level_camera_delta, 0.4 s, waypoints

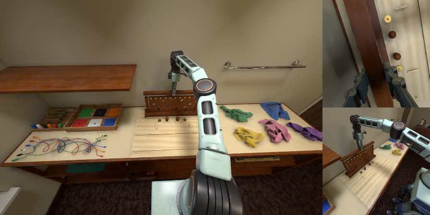R 101 535 721, 0 100 0, 4 0 -100, 31. Base. Camera 814, 0 70 71, 100 0 0

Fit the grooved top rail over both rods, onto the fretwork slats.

R500524500500500500489 B500500500
